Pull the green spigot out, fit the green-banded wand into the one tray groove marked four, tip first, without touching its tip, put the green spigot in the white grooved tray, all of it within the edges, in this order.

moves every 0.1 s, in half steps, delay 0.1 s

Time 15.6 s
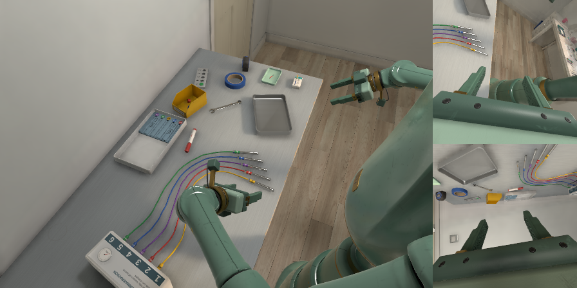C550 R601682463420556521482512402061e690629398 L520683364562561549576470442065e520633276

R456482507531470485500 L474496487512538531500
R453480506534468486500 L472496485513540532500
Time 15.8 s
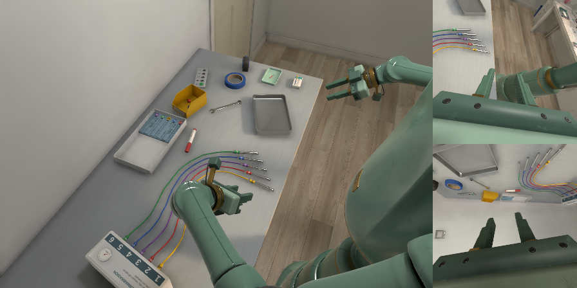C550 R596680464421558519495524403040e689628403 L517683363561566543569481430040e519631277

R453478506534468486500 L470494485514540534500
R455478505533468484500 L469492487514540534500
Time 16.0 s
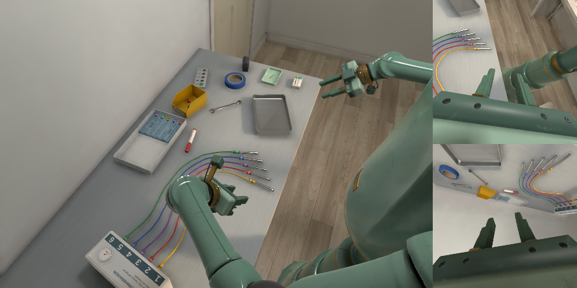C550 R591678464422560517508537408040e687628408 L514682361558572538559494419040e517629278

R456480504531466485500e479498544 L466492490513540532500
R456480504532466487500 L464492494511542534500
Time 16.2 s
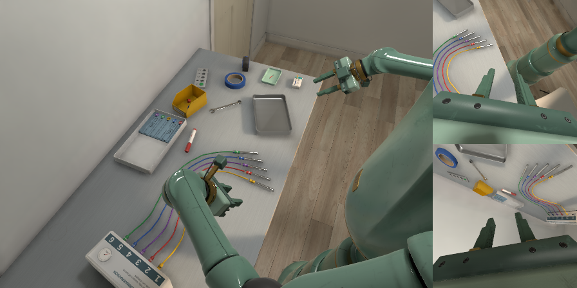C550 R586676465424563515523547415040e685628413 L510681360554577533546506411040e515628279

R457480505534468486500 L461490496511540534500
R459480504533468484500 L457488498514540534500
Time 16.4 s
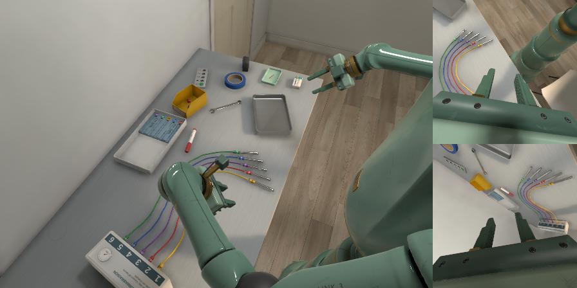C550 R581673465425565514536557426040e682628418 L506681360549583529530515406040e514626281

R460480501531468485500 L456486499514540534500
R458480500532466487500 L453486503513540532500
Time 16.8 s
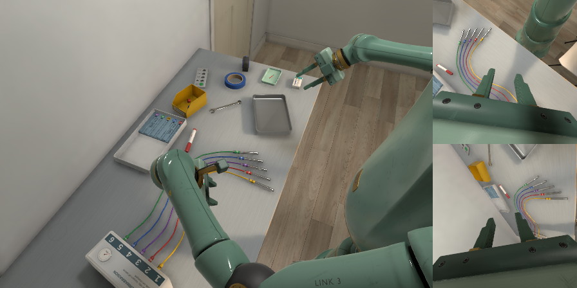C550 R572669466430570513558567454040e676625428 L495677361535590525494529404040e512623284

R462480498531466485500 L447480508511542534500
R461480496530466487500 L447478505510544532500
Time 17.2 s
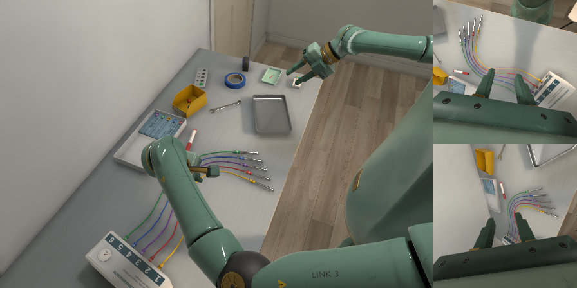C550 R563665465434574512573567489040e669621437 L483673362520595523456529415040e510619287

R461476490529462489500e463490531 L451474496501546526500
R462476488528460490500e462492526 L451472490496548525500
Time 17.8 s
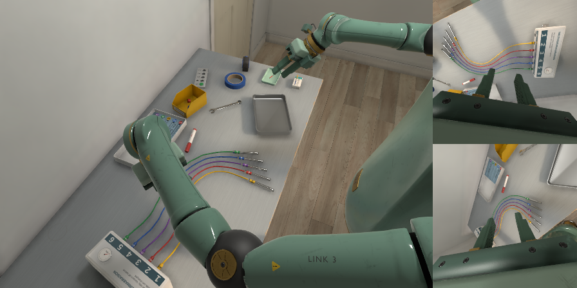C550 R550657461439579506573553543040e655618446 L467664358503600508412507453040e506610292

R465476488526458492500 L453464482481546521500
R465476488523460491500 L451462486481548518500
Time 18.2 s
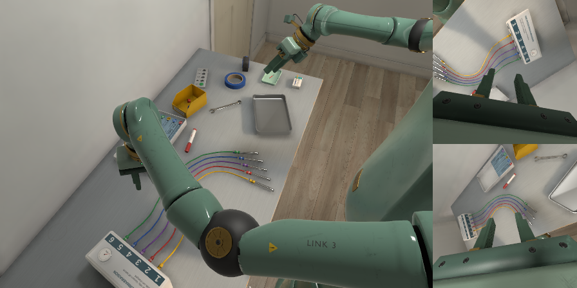C550 R542652459443582503557536574040e645617450 L456655354489599495401489488040e504603297

R467476491525460490500 L445456495482546520500
R467476494526458492500 L443452499482548520500
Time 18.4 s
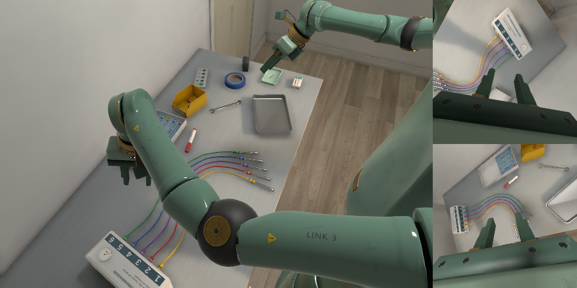C550 R538650458446584503546526585040e639617451 L450650354481598491402481507040e503600300

R468478496523458491500 L441450502482548520500
R469478497523462491500e450498501 L442452504482546520500
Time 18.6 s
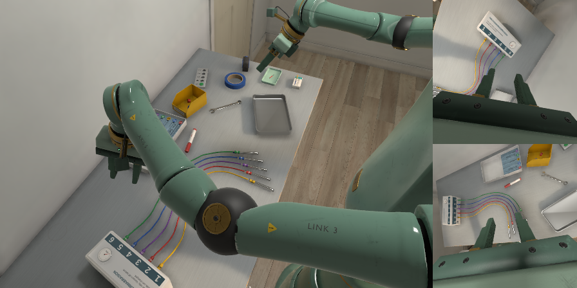C550 R535647458449586502532517593040e633616451 L443645354472595489407475527040e503596302

R473480497521466492500e456498499 L446456503484542519500
R478482496519472492500 L455460505487536516500
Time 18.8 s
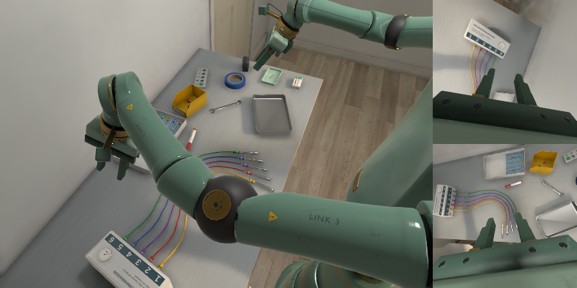C550 R531645458451587503519508598040e628616451 L437640355464592488414472543040e503593304

R485486496514480495500 L468470503491526511500
R490492497509488499500 L481484501496516508500
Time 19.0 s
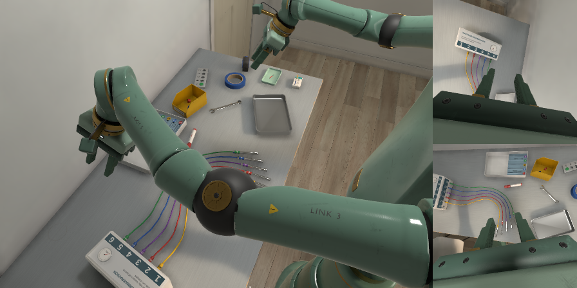C550 R529644457453588504511502599040e625615451 L433637355459590489421470553040e503591305

L491490501498508504500
R500498500500498500500
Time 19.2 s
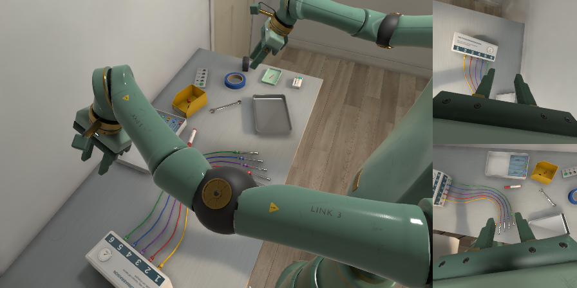C550 R529643457453588504509500600040e624615451 L432636355457590489423470556040e502590305

hold
hold
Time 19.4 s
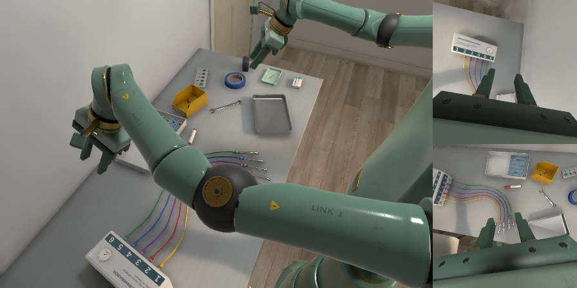C550 R529643457453588504508500600040e624615451 L432636355457590489423470556040e502590305

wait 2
R502498499
hold
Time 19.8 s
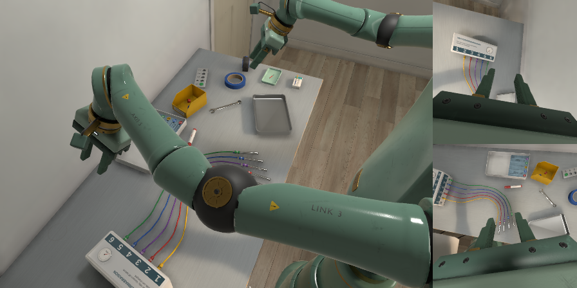C550 R529643457453588504508500600040e624615451 L432636355457590489423469556040e502590305

R503498500
hold
hold
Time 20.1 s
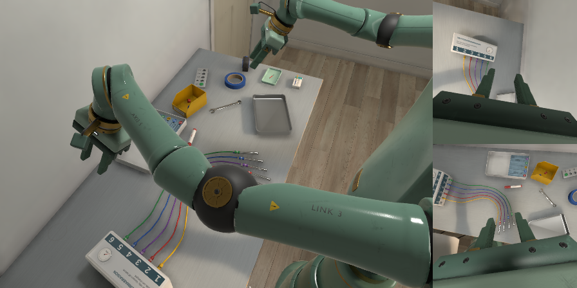C550 R529643457453588504508500600040e624615451 L432636355457590489423469556040e502590305

hold
R502500499 L502502499
R502506499e500504500 L502506499e500510500
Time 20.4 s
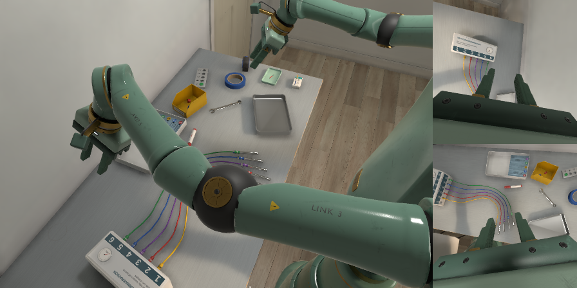C550 R529643457453588504508500600040e625615451 L432636355457590489423469556040e502590305

R500512500e501508504 L500512500e501518502
R500518500e501512504 L500518500e501526502
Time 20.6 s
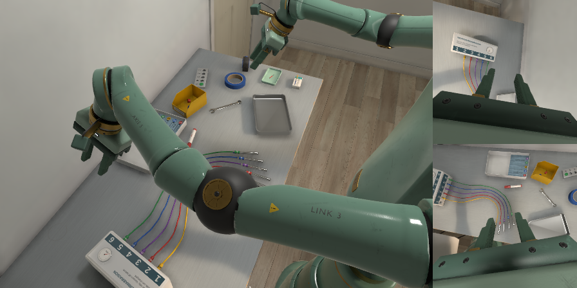C550 R529645457453588504508500600040e625615452 L432638355457590490423469556040e503592305

R502524499e501518504 L500522500e501532502
R502530499e501524504 L500530500e500536500
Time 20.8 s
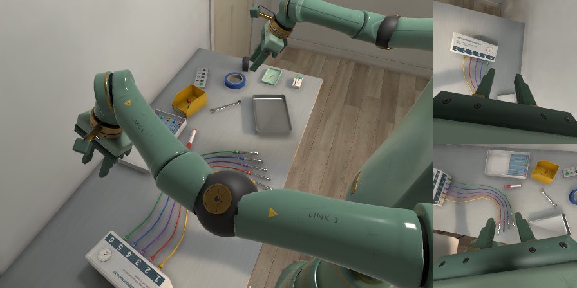C550 R529648457453588504508500600040e625617452 L432640355457590490423469556040e503596306

R500536500e501530504 L502538499e500544500
R499540498e501534504 L502542499e500548500
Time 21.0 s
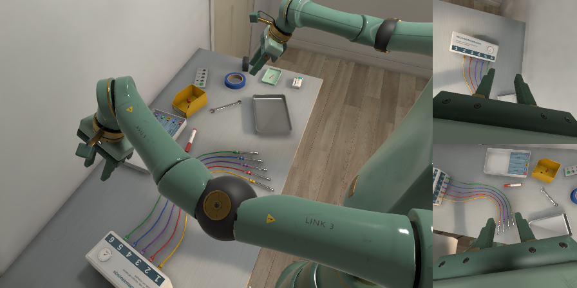C550 R529652457453588504508500600040e625621453 L432644355457590490423469556040e503601306

R502546499e502538503 L500546500e501550502
R502552499e503542500 L500550500e501552502
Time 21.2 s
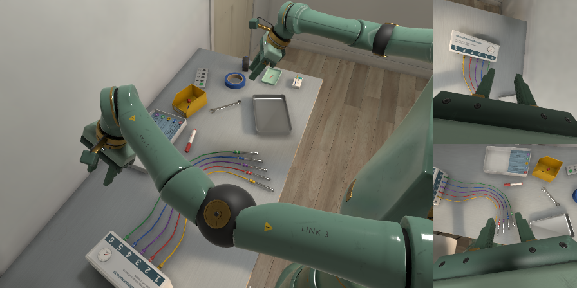C550 R529657457453588504508500600040e625625453 L432650355457590490423469556040e503606306

R502548499e501540502 L502548499e500550500
R500540500e500536503 L502540499e499546498
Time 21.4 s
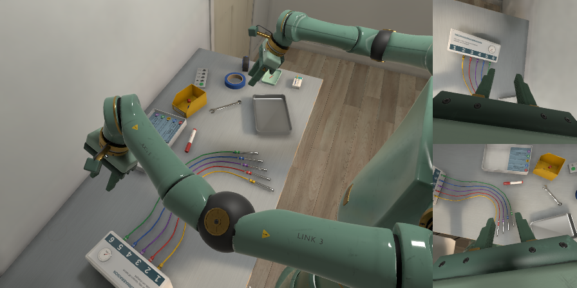C550 R529663457453588504508500600040e626630453 L432655355457590490423469556040e503612306

R500536500e500536503 L502538499e499544498
R502538499e500536503 L500538500e498544501
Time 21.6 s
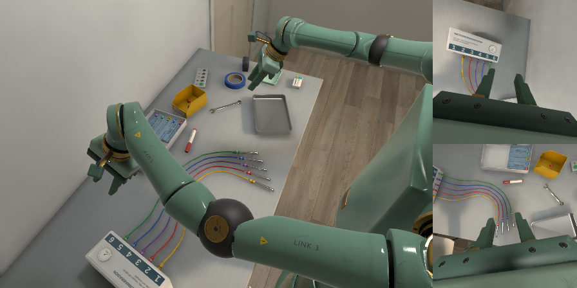C550 R529667457453588504508500600040e625634454 L432660355457590490423469556040e503617306

R502540499e501536504 L500540500e498544501
R500540500e500538503 L501542502e497546500
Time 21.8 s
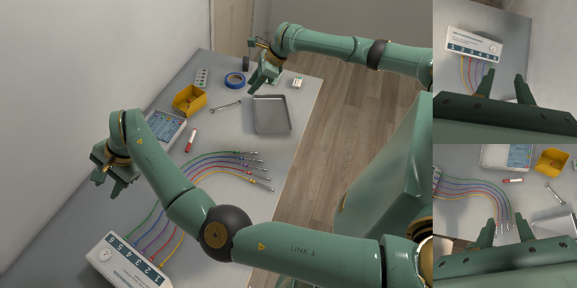C550 R529672457453588504508500600040e626638454 L432664355457590490423469556040e503622306

R500542500e500540503 L502542499e497548500
R502540499e500538503 L500538497e497546500
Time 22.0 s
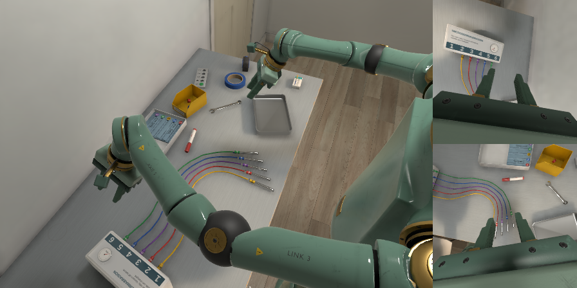C550 R529677457453588504508500600040e626643454 L432669355457590489423470556040e502627306

R502536499e501534504 L500536500e497542500
R502536499e499534506 L500536500e496542498
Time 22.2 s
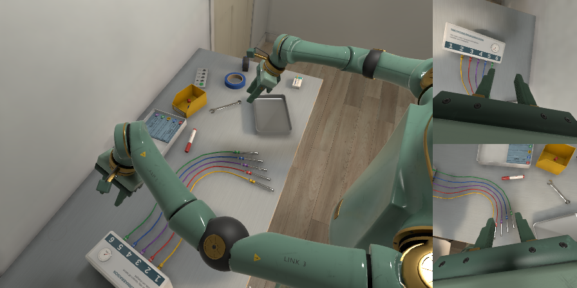C550 R529681457453588504508500600040e626646455 L432674355457590490423469556040e502632306

R500540500e498538504 L502540499e496548498
R500540500e498538504 L502542499e496548498
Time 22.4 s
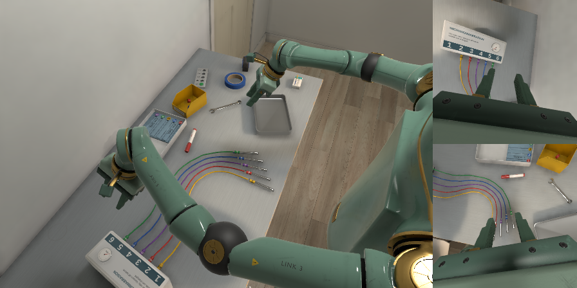C550 R529685457453588504508500600040e626651455 L432678355457590490423469556040e502637305

R500538500e498538504 L500540500e496546498
R502538499e498538504 L500538500e494546499
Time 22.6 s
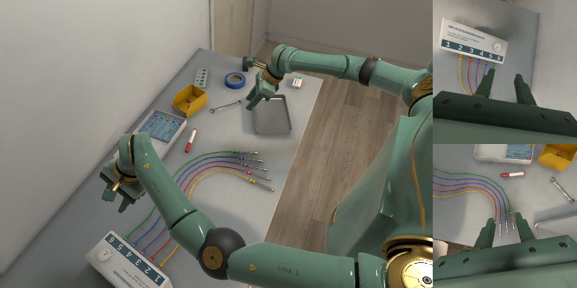C550 R529690457453588504508500600040e626655456 L432683355457590490423469556040e501643305

R502538499e499538506 L502538499e494548499
R502540499e499538506 L500542497e496550498
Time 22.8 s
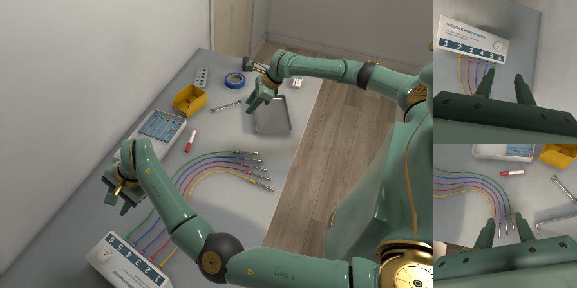C550 R529694457453588504508500600040e626659456 L432687355457590490423469556040e501648305

R500540500e498538504 L499542498e494548499
R500538500e498536504 L500538500e494546499
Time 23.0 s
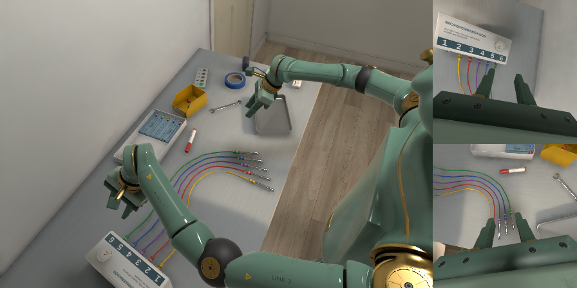C550 R529699457453588504508500600040e626664457 L432692355457590489423469556040e500654304

R502538499e499536506 L503536500e494546499
R502538499e499536506 L503538500e494546499
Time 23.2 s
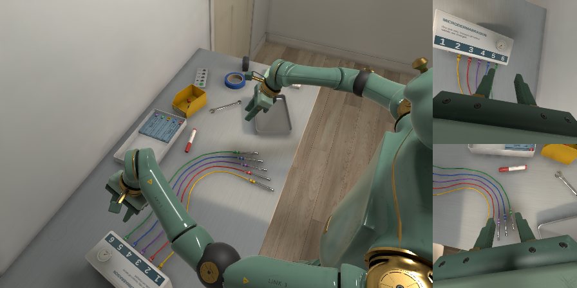C550 R529703457453588504508500600040e626668457 L432696355457590490423469556040e499659304

R500536500e497536507 L500538500e494546499
R500540500e497536507 L500540500e494548499
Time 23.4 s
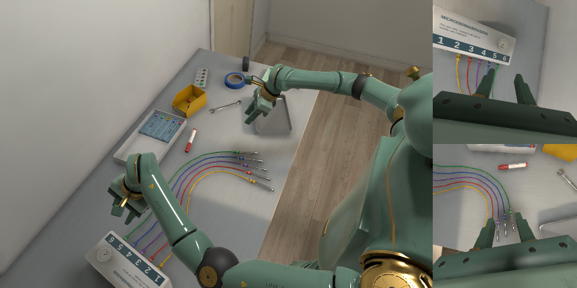C550 R529708457453588504508500600040e626672458 L432701355457589490423469556040e499664304

R502540499e499536506 L500540500e494548499
R502536499e497536507 L502536499e494546499
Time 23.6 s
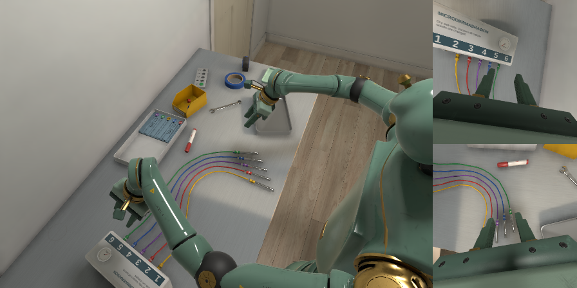C550 R529712457453588504508500600040e626676458 L432705355457590490423469556040e498669304

R500536500e497536507 L502538499e494546499
R500536500499500498500e497534507 L502536499e493546500
